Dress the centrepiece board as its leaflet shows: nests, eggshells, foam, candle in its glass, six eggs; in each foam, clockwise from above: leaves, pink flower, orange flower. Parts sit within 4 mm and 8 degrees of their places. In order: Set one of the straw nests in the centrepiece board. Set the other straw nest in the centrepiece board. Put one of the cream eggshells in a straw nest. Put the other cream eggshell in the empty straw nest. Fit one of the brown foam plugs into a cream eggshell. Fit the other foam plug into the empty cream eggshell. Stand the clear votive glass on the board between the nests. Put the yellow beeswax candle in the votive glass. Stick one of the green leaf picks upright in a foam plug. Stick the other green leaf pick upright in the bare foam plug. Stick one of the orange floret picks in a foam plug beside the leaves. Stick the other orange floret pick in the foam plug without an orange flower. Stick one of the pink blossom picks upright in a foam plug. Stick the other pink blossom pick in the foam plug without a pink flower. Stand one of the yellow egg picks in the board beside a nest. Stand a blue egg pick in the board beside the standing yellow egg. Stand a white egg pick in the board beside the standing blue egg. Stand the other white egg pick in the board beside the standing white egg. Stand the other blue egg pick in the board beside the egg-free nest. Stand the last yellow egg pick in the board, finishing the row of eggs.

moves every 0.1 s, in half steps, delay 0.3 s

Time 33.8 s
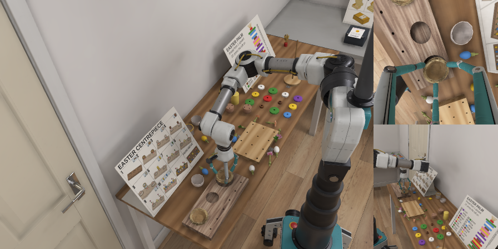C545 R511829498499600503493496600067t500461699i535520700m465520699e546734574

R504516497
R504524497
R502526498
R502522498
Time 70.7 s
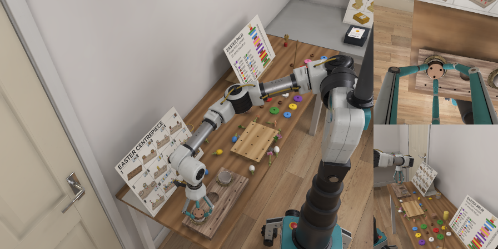C545 R480830452500600499581500559050t500468699i527515699m473515699e530739524

R502496500i501500500
R502480500
R502462498
R502450498
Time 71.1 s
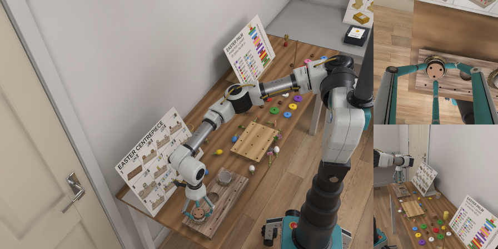C545 R480830452500600499581500559056t500466699i530517699m470517699e530739524

R502452498
R502468498
R502484498
hold
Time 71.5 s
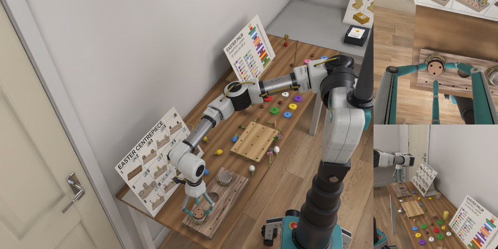C545 R480823452500600499581501559056t500466699i530517699m470517699e529735526

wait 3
R502498498
hold
hold
R506486509t500498500i501501500m498501500
R515476526
R529474560502496500500
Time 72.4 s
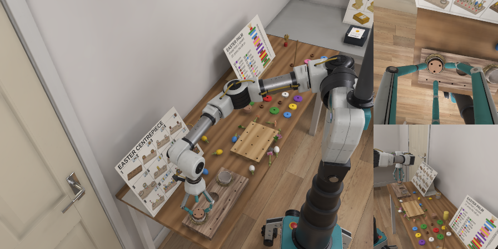C545 R480821452500600499581500559056t500466699i530517699m470517699e529734526

R543480594502490500500
R554488622500486500500
R560492636500482498500
R563494639500480498500
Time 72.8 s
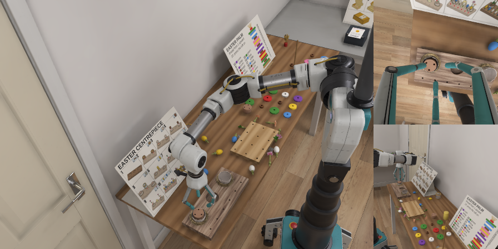C545 R485817464499600500579500562059t500464699i531518699m469518699e530732537

R565496637502476498500
R564496635502474498500
R562496635502474498500
R562496635502472498500
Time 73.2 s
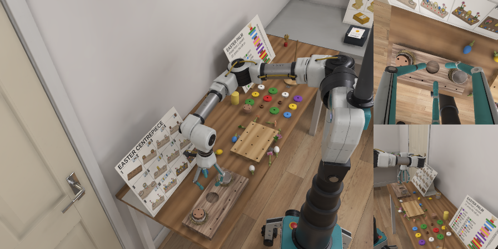C545 R496816489499600500570501572059t500464699i531518699m469518699e539730563

R562498635502470500500e590480610
R562498633500470500500e600480604
R560498634500470500500e606478597
R562498633502468498500
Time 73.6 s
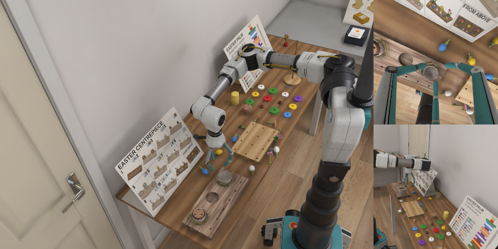C545 R506816511500600500558500581059t500464699i531518699m469518699e554728585

R562498633502468498500
R562498633502468498500
R560498634500468500500
R560498634500470500500
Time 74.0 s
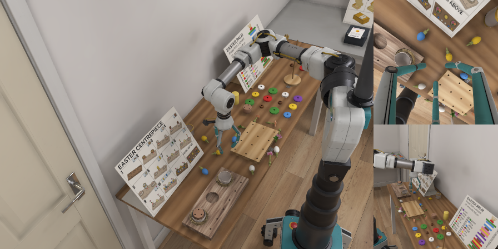C545 R517816536500600500541500591059t500464699i531518699m469518699e573724601

R562500635502470500500
R562500635502470500500
R562500635502472500500
R562500635502474500500
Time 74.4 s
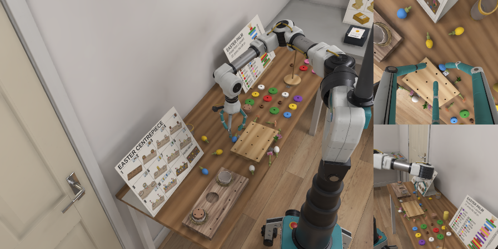C545 R529816563500600500521500598059t500464699i531518699m469518699e597721612

R562502635502476500500
R563504637500476500500
R561508638500478500500
R559514626502482500500
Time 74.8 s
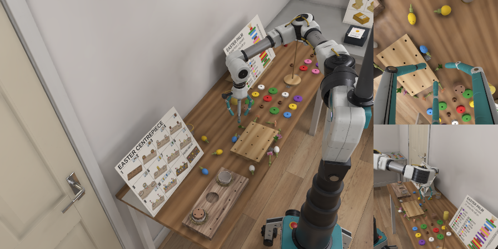C545 R539817585500600500506500600059t500464699i531518699m469518699e619718616

R550520609502488500500
R535530573502492500500
R519536539
R508528513
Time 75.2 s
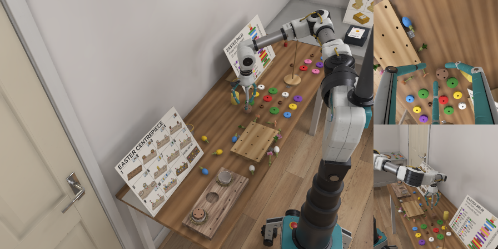C545 R549820608500600500495500600059t500464699i531518699m469518699e633716615

hold
hold
hold
hold
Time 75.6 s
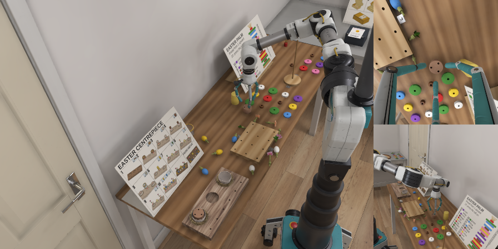C545 R552825614500600500493500600059t500464699i531518699m469518699e634717615

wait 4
R499496496
hold
hold
hold
R502510498
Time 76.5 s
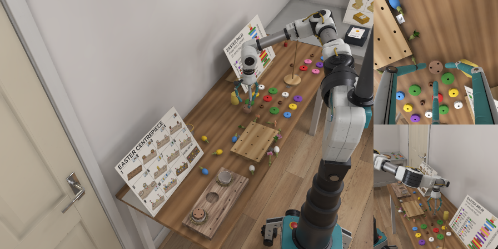C545 R551825614500600500493500600059t500464699i531518699m469518699e634717615

R502524498500498498500
R502536498
R502536498
R502528498
R502520498
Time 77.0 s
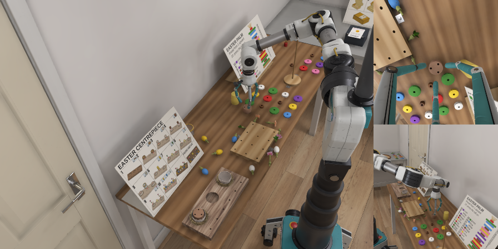C545 R551828614500600500493500600059t500464699i531518699m469518699e632718615

hold
R502504498
hold
hold
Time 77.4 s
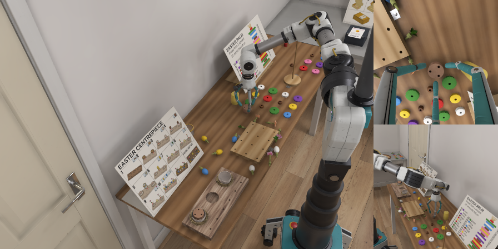C545 R551833614501600500492500600059t500464699i531518699m469518699e630719615

hold
Rt500504500i496498500m504498500
hold
Ri496498500m504498500
Rt500504500i496498500m504498500
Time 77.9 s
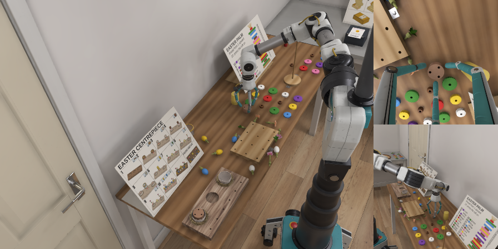C545 R551834614501600500492500600059t500464699i531518699m469518699e630719615

Ri496498500m504498500
Rt500504500i496497500m504498500
Rt500504500i496497500m504498500
Rt500499501i501500500m500499500
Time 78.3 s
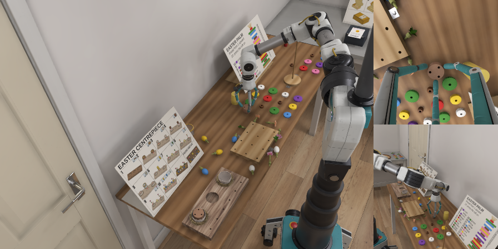C545 R551834614501600500492500600046t500470699i525515699m474515699e630719615

Rt500502500i496498499m504497499
hold
R499488496t500504499i495497499m505498499
R499474496
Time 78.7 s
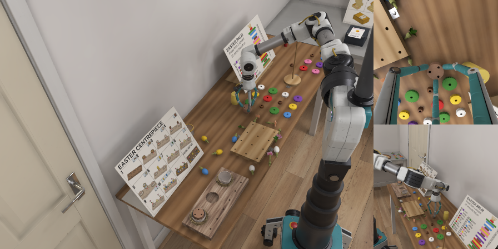C545 R551834614501600500492500600045t500471700i524514699m475514700e630719615

R495462481
R488456457
R476458423500496500500e482494503
R465462392498494500500e462496503
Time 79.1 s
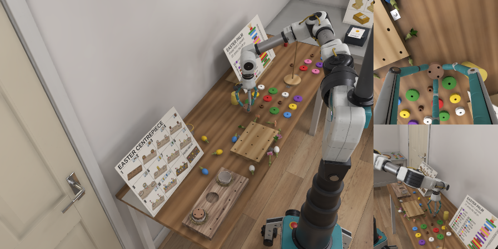C545 R551830613500600500493500600043t500472699i524514699m476514699e631718615

R455468372498490500500
R456472364500490500500
R455476360500488500500
R455478360500486500500
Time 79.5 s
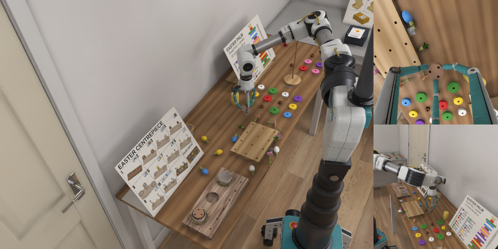C545 R545824597500600500489500599043t500472699i523514699m476514699e625718616

R455480360498484500500
R453480362498484500500
R453482362500484500500e388506475
R455482362500484500500
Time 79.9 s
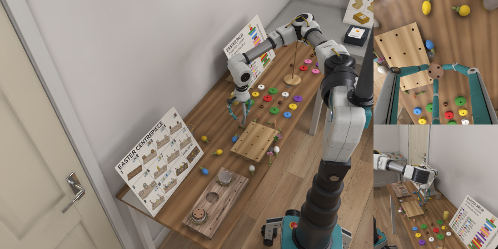C545 R535820569500600500480500598042t500472699i523513699m476514699e609720615

R455482362500484500500
R455482362498486500500
R455484360498486500500
R455486360500486500500
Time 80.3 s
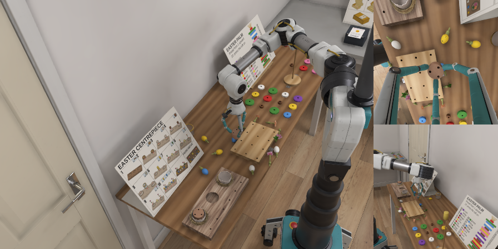C545 R527817545500600500470500595042t500472699i523513699m477514699e588721609

R453488360500486500500e385508421
R453488360500488502500
R457492370498490502500m503497499
R463500381498492502500
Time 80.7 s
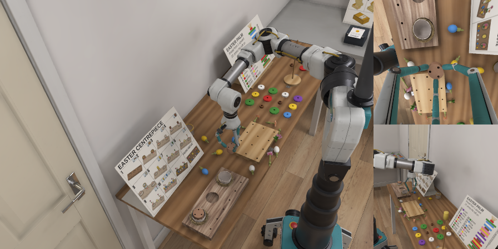C545 R520815523501600500463501593042t500472699i523513699m477514699e565724596

R472512410
R484526444
R494526475
R499518492500498500500
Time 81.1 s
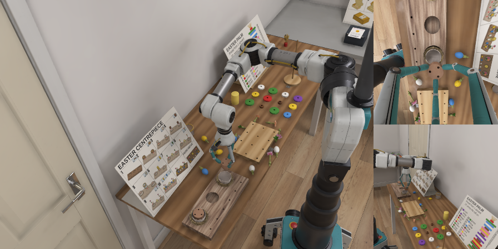C545 R512815501500600500458500591042t500472699i523513699m476513699e549726580

hold
R502500498
hold
hold
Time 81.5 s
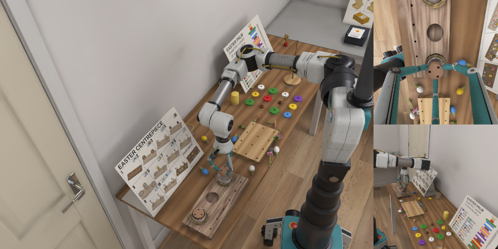C545 R511819498500600500457501590042t500472699i523513699m476513699e548728577

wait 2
R502510498500498500500
R502522500502494502500m505499499
R502532500502492502500
R500534498
R500534498500496500500
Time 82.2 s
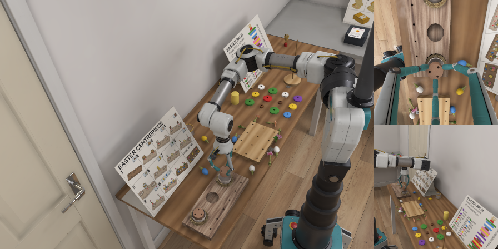C545 R511821499500600500456500590042t500472699i523513699m476513699e548729577

R502532498
R504524497
R502516498
hold
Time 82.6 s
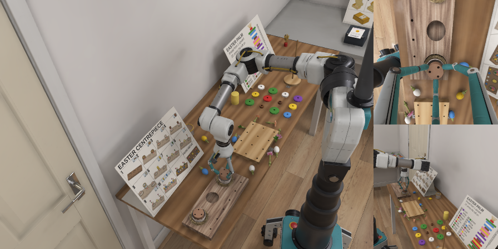C545 R511827499500600500453500588042t500472699i523513699m477514699e548732576

R502502498
hold
Rm503497499
hold
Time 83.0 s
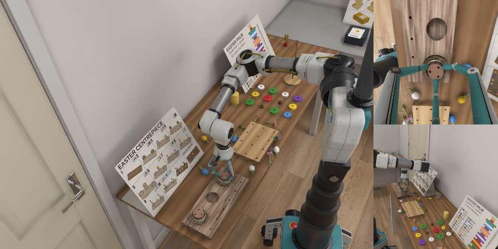C545 R511830499500600500453500588042t500472699i523513699m477514699e548734576

Ri497499499m502498499
Rt500501500i499500500m501500500
Rt500499500i501500500m500501500
Rt500498500i501500500m499501500
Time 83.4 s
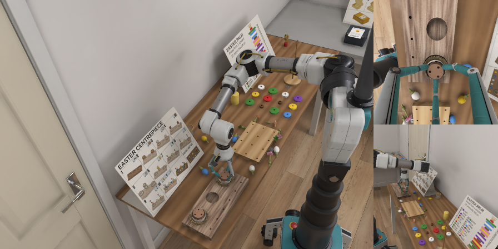C545 R511830499500600500453500588042t500472699i523514699m476514699e548734576

Rt500498500i502501500m499501500
Rt500497500i502501500m498501500
Rt500495500i506503500m495503500
Rt500496500
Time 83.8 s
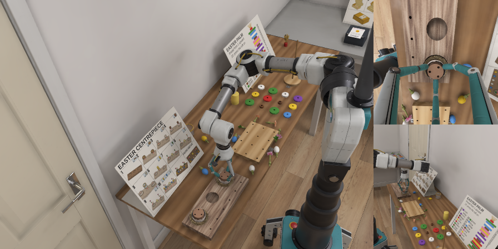C545 R511830499500600500453500588046t500470699i525514700m475515699e548734576

hold
Ri501501500
R500496498
R500480498
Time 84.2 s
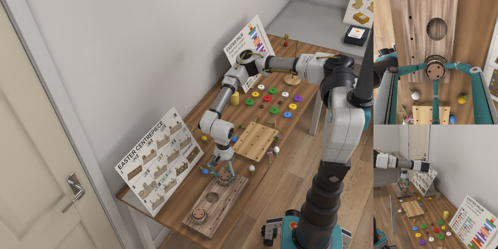C545 R511830499500600500453500588057t500466699i530517700m470517699e548734576

R502462498
R502450498
R502452498
R502468498
hold
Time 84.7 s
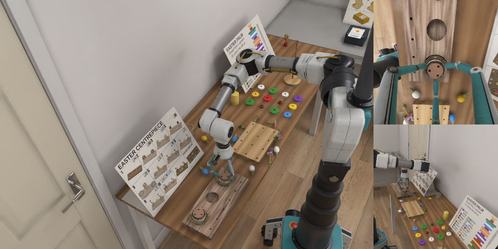C545 R511826499500600500453500588057t500466699i530517700m470517699e548731577

hold
hold
hold
R502498498
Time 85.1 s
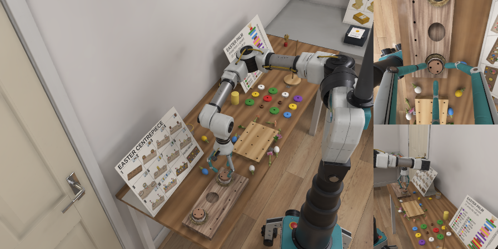C545 R511821499500600500453500588057t500466699i530517700m470517699e548729577

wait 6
R502480500t500494500i505503500m495503500
R504456499500504500500
R506420501500512500500t500495500
R510394500500522500500i502501500m498501500e505444517
R511374502500532500500
R513364502500538500500
